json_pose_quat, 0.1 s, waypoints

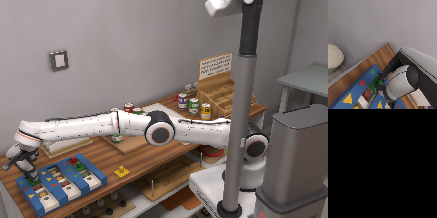R 387 772 63, 15 -20 -97, 86 52 2, 5, tips 22 46 177, 23 80 178, 9 64 89, -14 61 80, -31 59 72. Base. Camera -713 709 820, 82 -38 -44, -42 -91 0
{"arm": {"position": [0.387, 0.772, 0.063], "rotation": [0.114, 0.489, 0.864, -0.051], "gripper": 0.005, "thumb": [0.022, 0.046, 0.177], "index": [0.023, 0.080, 0.178], "middle": [0.009, 0.064, 0.089], "ring": [-0.014, 0.061, 0.080], "little": [-0.031, 0.059, 0.072]}, "base": [0.000, 0.000, 0.000]}

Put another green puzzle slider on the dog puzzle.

{"arm": {"position": [0.394, 0.774, 0.063], "rotation": [0.089, 0.490, 0.867, -0.023], "gripper": 0.000, "thumb": [0.022, 0.056, 0.173], "index": [0.024, 0.070, 0.175], "ring": [-0.015, 0.060, 0.080], "little": [-0.030, 0.059, 0.073]}}
